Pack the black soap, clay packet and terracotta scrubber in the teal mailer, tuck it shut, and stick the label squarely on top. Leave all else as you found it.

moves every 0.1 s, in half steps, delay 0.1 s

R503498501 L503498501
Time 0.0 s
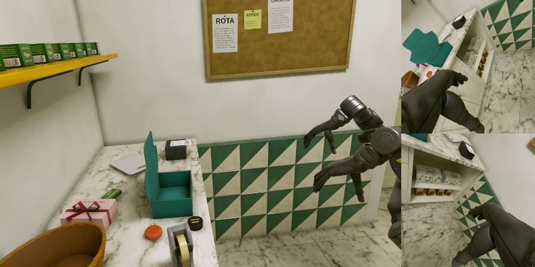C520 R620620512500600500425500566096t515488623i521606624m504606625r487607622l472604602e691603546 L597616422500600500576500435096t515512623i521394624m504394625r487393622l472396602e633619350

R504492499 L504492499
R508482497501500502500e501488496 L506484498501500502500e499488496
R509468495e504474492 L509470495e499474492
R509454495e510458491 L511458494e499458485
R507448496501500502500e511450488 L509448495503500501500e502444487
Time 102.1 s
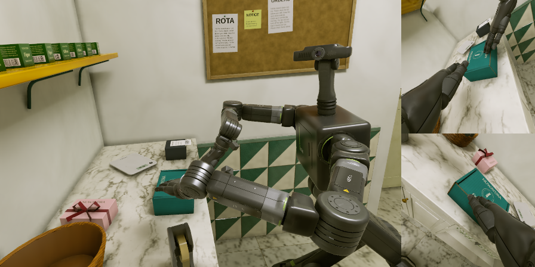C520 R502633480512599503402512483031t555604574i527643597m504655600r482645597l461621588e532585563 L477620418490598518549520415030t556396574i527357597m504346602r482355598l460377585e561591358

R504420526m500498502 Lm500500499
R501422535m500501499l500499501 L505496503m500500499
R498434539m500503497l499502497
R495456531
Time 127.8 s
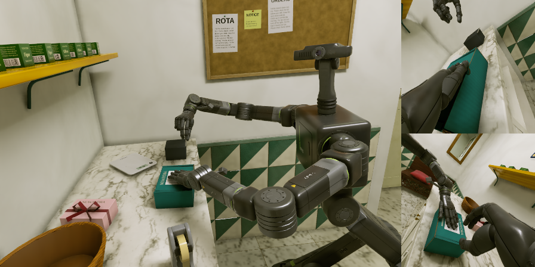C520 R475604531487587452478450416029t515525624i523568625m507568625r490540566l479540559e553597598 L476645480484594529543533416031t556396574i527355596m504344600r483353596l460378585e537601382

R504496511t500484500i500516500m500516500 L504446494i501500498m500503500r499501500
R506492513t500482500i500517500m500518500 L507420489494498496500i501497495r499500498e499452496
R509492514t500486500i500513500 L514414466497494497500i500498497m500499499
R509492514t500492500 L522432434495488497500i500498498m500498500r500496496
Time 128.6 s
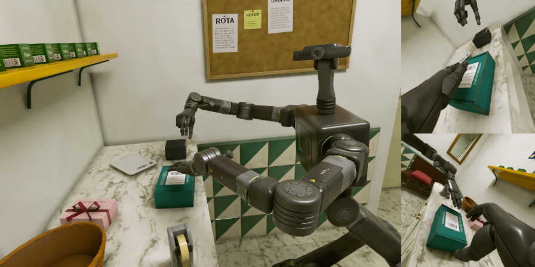C520 R476603537487587452478450416075t515502624i523592625m507591625r490540566l479540559e555597600 L482627462485597521554526420031t556396574i527355595m504346601r482353596l460378585e546590371

R507494515 L533464395496482495500
R506494513e504490505 L533464396494482496500r500501501
R506494511 L529466404495484497500
R505494509 L524472420497486497500
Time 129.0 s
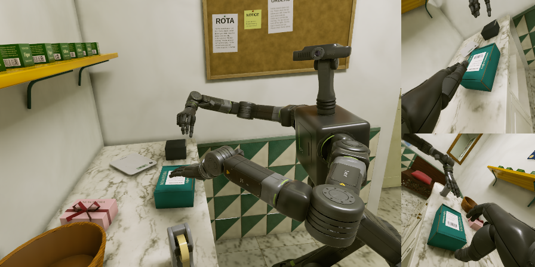C520 R477602539487587452478450416075t515502625i523592625m507591625r490540566l479540559e556596601 L487620442485597517564523427030t556396574i527355596m504347602r482355598l460378585e560587359

L518482446497490497500
R501498504
hold
hold
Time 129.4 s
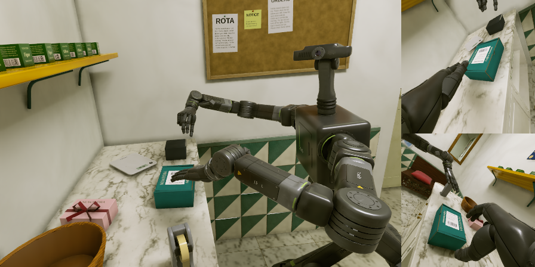C520 R477602540487587452478450416075t515502625i523592625m507591625r490540566l479540559e557595601 L490617432486598515568521430030t556396574i527355596m504347602r482355598l460378585e569587355

hold
L502498499
hold
R504498499
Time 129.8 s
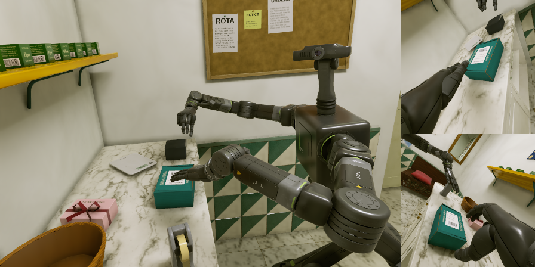C520 R477602540487587452478450416075t515502625i523592625m507591625r490540566l479540559e557595601 L490617432486598515568520430030t556396574i527355596m504347602r482355598l460378585e568587355

hold
hold
R502498499
hold
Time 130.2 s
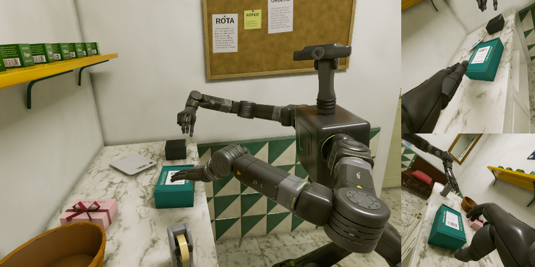C520 R477602540487587452478450416075t515502625i523592625m507591625r490540566l479540559e557595601 L490617432486598515568520430030t556396574i527355596m504347602r482355598l460378585e568587355

hold
hold
hold
hold
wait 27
done
